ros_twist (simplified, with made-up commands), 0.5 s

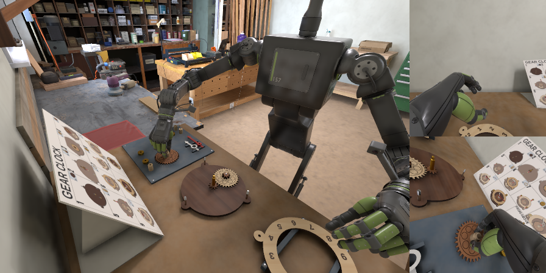R 527 -266 882, -1 0 -100, 89 46 -1, 8, tips 14 29 124, 16 60 126, 7 43 70, -10 40 62, -21 40 55. L 564 308 1022, 60 -55 -58, -78 -24 -58, 45, tips 15 -17 124, 24 -77 125, 7 -77 125, -10 -40 66, -21 -39 60. Base. Camera 886 252 1362, -63 -55 -54, -67 75 2

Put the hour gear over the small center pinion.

right_twist: {linear: {x: 0.000, y: 0.002, z: 0.022}, angular: {x: 0.00, y: 0.00, z: 0.00}}
right_gripper: {position: 0.000}
right_thumb: {thumb_x: 0.000, thumb_y: 0.000, thumb_z: 0.000}
right_index: {index_x: 0.000, index_y: 0.000, index_z: 0.000}
right_middle: {middle_x: 0.000, middle_y: 0.000, middle_z: -0.006}
right_ring: {ring_x: 0.000, ring_y: 0.001, ring_z: -0.006}
right_little: {little_x: -0.001, little_y: 0.002, little_z: -0.007}
left_twist: {linear: {x: 0.000, y: 0.000, z: 0.000}, angular: {x: 0.00, y: 0.00, z: 0.00}}
left_gripper: {position: 0.044}
left_thumb: {thumb_x: 0.000, thumb_y: 0.000, thumb_z: 0.000}
left_index: {index_x: 0.000, index_y: 0.000, index_z: 0.000}
left_middle: {middle_x: 0.000, middle_y: 0.000, middle_z: 0.000}
left_ring: {ring_x: 0.000, ring_y: 0.000, ring_z: 0.000}
left_little: {little_x: 0.000, little_y: 0.000, little_z: 0.000}
cmd_vel: {linear: {x: 0.000, y: 0.000}, angular: {z: 0.000}}
